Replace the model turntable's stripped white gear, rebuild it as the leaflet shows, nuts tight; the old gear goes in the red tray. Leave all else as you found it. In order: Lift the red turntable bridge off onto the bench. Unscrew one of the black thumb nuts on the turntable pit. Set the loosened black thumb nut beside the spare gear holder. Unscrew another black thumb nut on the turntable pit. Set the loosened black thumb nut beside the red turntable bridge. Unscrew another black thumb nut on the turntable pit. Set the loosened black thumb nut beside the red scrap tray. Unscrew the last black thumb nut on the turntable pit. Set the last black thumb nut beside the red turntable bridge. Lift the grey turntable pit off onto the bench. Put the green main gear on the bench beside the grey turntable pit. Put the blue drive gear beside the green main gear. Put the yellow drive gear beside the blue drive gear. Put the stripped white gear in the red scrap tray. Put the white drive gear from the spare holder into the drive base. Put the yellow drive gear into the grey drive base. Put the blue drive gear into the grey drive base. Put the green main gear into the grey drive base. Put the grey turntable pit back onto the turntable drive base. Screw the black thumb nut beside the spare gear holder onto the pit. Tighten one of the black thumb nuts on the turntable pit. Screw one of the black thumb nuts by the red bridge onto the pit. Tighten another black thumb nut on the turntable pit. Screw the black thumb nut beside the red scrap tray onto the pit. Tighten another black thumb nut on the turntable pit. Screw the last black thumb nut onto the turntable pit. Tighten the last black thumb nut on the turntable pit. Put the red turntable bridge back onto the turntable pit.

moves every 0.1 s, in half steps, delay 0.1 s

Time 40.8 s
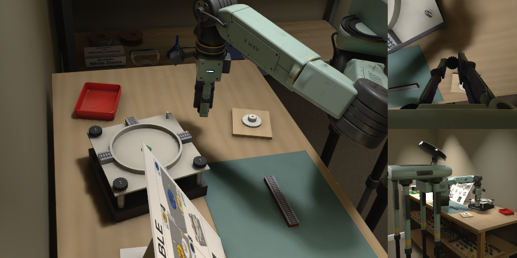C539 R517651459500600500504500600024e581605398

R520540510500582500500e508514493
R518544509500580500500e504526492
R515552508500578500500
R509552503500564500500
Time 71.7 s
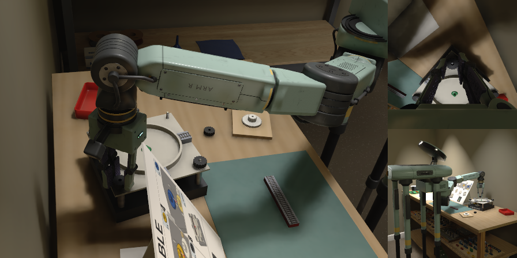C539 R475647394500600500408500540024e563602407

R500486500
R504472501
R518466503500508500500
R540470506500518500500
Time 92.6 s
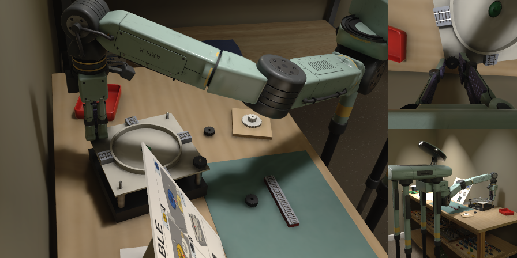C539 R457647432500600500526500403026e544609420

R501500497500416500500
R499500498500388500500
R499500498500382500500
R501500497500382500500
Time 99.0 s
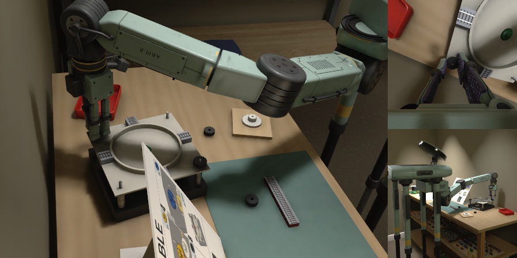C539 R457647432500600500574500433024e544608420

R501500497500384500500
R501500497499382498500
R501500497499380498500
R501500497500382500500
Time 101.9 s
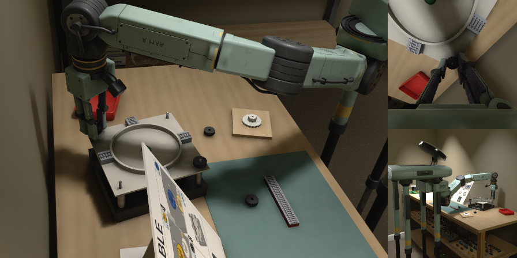C539 R457647432500600500438500421024e546598422

R498464507500518500500
R497472516500536500500
R494484527500556500500
R492492532500570500500
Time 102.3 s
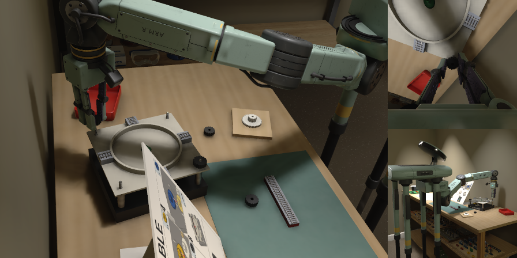C539 R457641433500600500429500430024e545596425

R489496537500580500500
R490500535500582500500
R492504532500582500500
R493510530500580500500
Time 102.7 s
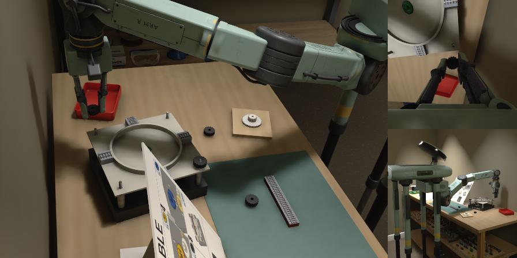C539 R455639440500600500403500476024e543597428

R492514528500582500500
R493518523500582500500
R496522520501580502500
R495526518501580502500
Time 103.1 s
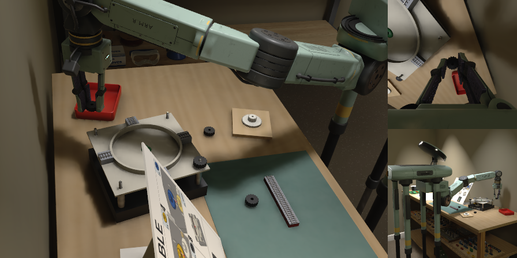C539 R454642446500600500406500533024e540600429

R496528514500582500500
R496530514500582500500
R497534511500582500500
R497536511500582500500
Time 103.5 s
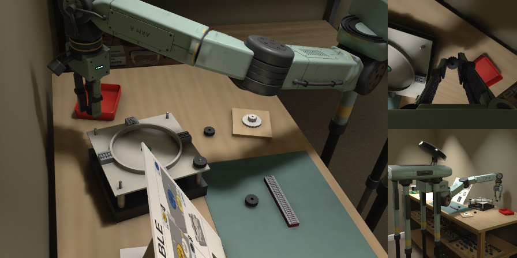C539 R453648449500600500438500579024e539603429

R497540511500582500500
R497542509500580500500
R498548507500578500500
R498554507501574502500
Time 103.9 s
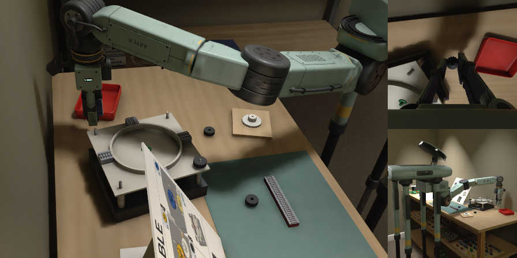C539 R452656451500600500492500600024e538608428

R499554504501560502500
R499546503500542500500
R499530503500520500500
R501520502500508500500
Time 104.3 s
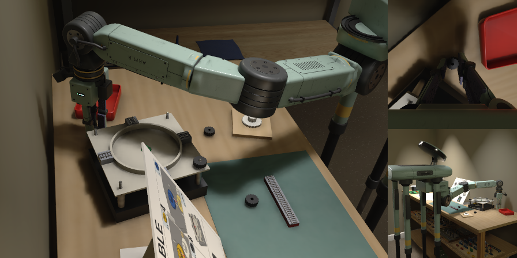C539 R452666452500600500534500594024e538614426

R500510500
hold
hold
R500502500500500500514
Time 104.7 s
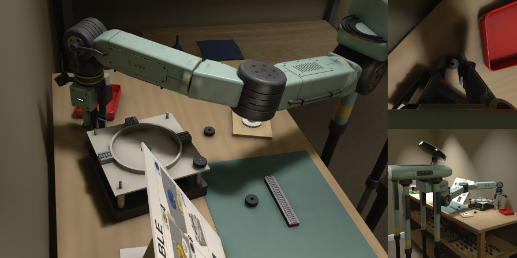C539 R452669452500600500537500593024e538615425

hold
hold
hold
hold
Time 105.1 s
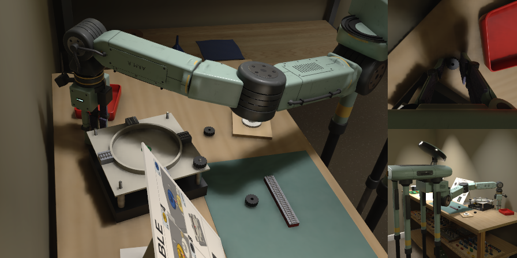C539 R452669452500600500537500593038e538615425

hold
R500482500500502500500
R502452499500506500500
R507422496500520500500
R517406488500542500500
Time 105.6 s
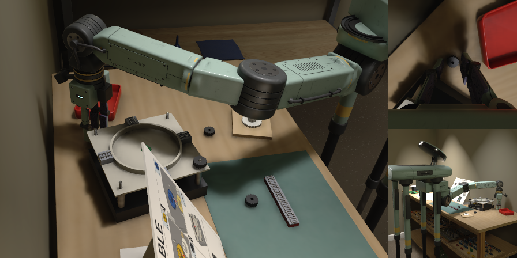C539 R452665452500600500539500592038e538613426

R525406481500562500500
R534420476500572500500
R544436469499576498500
R555452463499576498500
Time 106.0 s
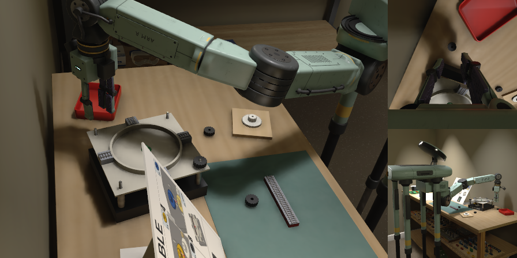C539 R457647449499600500570500571038e542605424

R565466455499578498500
R570478452500578500500
R576486448500578500500
R577492447499576498500e574490449
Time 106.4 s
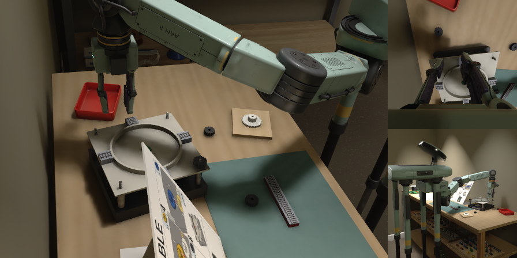C539 R470639441499600500597501524038e553602414

R581492444501578497500e578494449
R579492445501576497500e576500454
R579492445501578497500e582492461
R579494447499578498500e584492466
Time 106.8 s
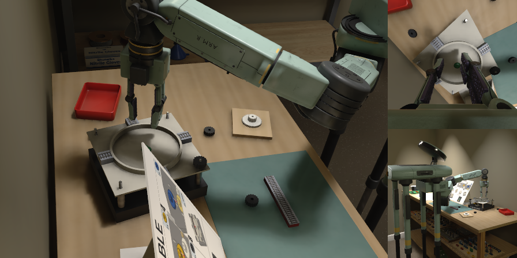C539 R486637430499600500595501470038e569602404

R581492446499578498500e586488472
R581492444499578498500e587490476
R574494449501576497500e577500479
R569498452501576497500e572504483
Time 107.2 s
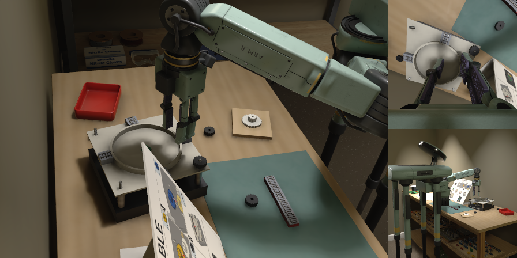C539 R502635419499600500565500424038e587600398

R551506464500568500500e558500490
R529514480500556500500e532504494
R509516495499538498500
hold
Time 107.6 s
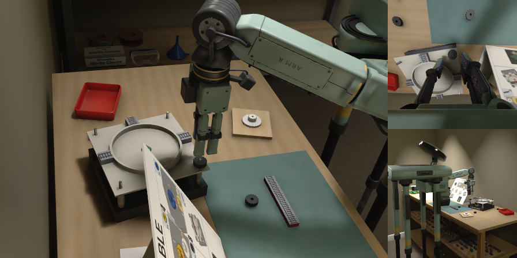C539 R513636411499600500522500403038e599601395

hold
R500498500500500500500
R500500500
hold
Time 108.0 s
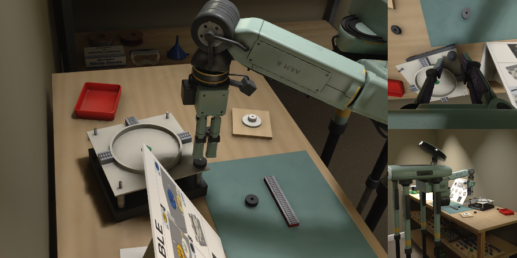C539 R513637411500600500515500401038e598601395

hold
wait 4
R500520500
R500540500
R500546500
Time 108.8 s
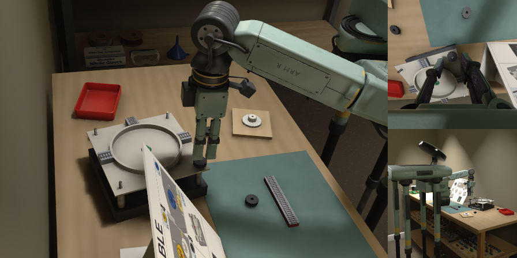C539 R513640411500600500515500401038e598602395

R500534500
R500526500
R500520500
R500512500
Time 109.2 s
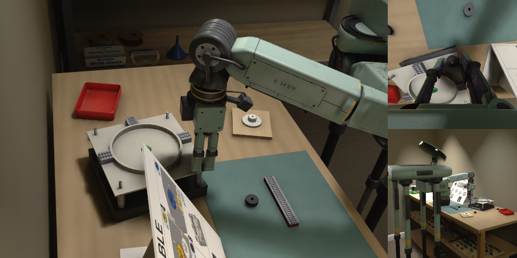C539 R513647411500600500515500401038e599606393

hold
hold
R500500500500500500462
hold
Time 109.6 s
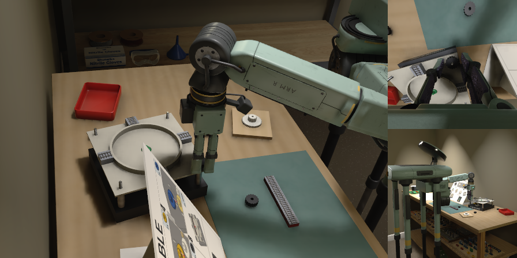C539 R513648411500600500515500401038e599607393

hold
hold
hold
hold
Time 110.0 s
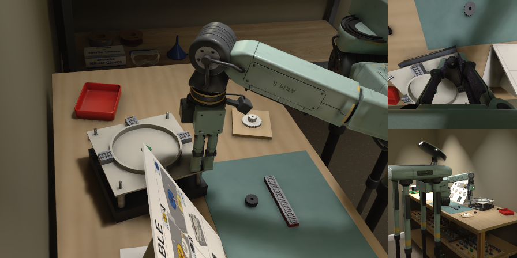C539 R513648411500600500515500401024e599607393

hold
hold
R500500500500492500500
R500500500500454500500
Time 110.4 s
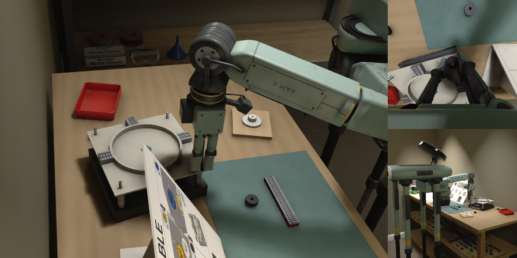C539 R513648412500600500515500401024e599607393

R500500500500412500500
R499500498500386500500
R499500498500382500500
R499500498500382500500e508460512
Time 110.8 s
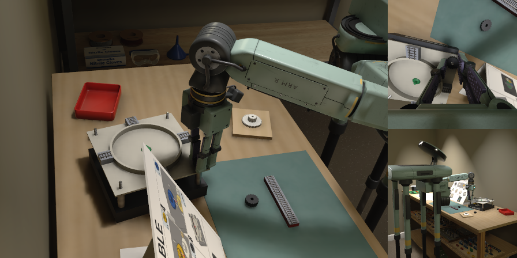C539 R513648411500600500570500428024e600603394

R499500498500384500500
R499500498500382500500e504480507
R499500498500380500500e503494503
R499500498500384500500e503494503
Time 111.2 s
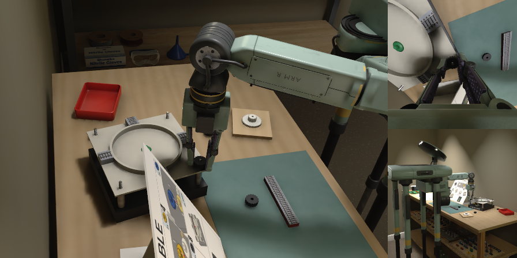C539 R513647411500600500600500502024e601597396

R499500498500382500500e500500500
R499500498500382500500
R500500500500384500500e499504498
R502500499500382500500e502500499
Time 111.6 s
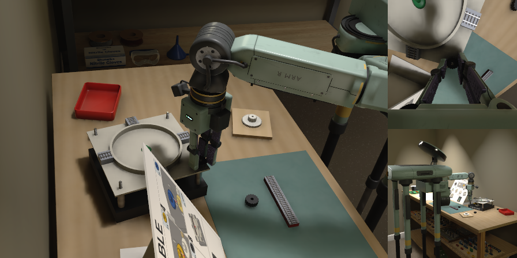C539 R513647411500600500566500575024e602596397

R502500499500382500500e499510496
R502500499500384500500e500500500
R500500500500382500500e499504498
R500500500500382500500e500498500
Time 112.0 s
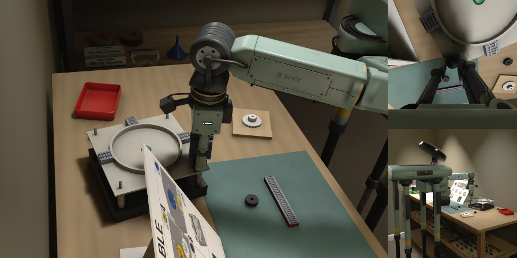C539 R513647411500600500489500599024e602596396

R500500500500382500500e501494502
R500500500500382500500e500500500
R500500500500382500500
R500500500500382500500e500502500
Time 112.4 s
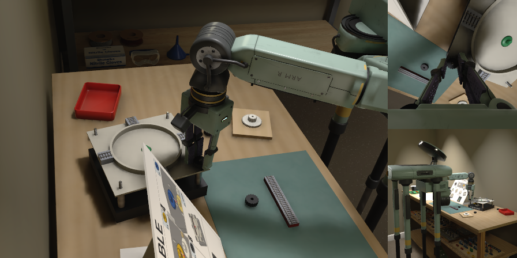C539 R513647411500600500419500559024e602596396

R500500500500380500500e500500500
R500500500500382500500e498514494
R500500500500382500500
R500502500500384500500e501490504
